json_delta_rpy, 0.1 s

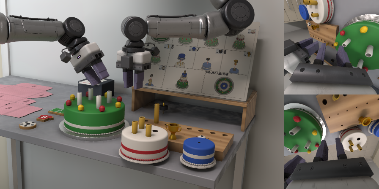R -101 -84 179, -3 -2 -100, -74 -67 3, 25. L -53 15 190, -40 -47 -79, 63 48 -61, 33. Base. Camera -1219 235 465, 92 -29 -26, -29 -96 4

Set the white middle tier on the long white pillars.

{"right": {"position": {"x": -26.9, "y": -6.1, "z": 0.6}, "rotation": {"roll": 0.1, "pitch": -0.2, "yaw": -0.8}}, "left": {"position": {"x": -21.5, "y": -8.3, "z": -11.6}, "rotation": {"roll": 4.3, "pitch": -4.3, "yaw": -0.8}, "grip": 0.26}}
